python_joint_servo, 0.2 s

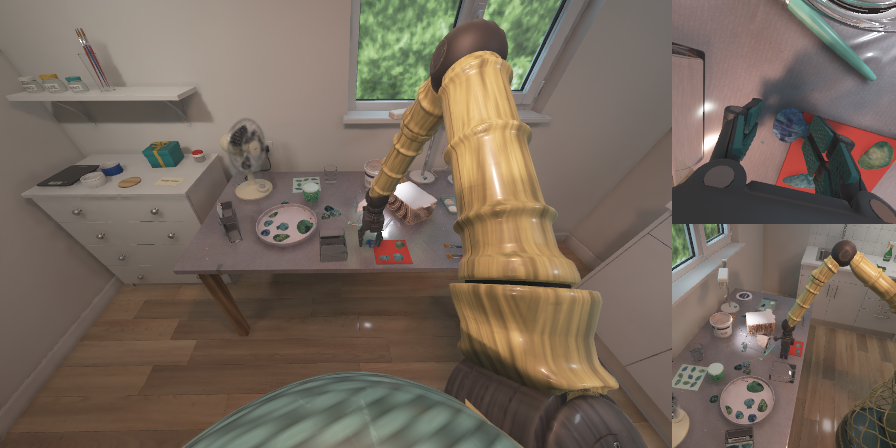R joints 127 24 -6 102 -20 -22 19, 694 -446 776, 1 3 -100, -39 -92 -3, 62. Torso joints 634. Base. Head -24 42. Camera 126 -35 1489, 68 -30 -67, -41 -91 0
arm.servo_j([2.211, 0.417, -0.100, 1.785, -0.349, -0.393, 0.331])
arm.gripper.move(0.062)
torso.move(0.634)
base.move(0.000, 0.000, 0.000)
head.move(-0.418, 0.732)

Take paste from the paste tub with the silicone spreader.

arm.servo_j([2.229, 0.414, -0.101, 1.793, -0.344, -0.402, 0.334])
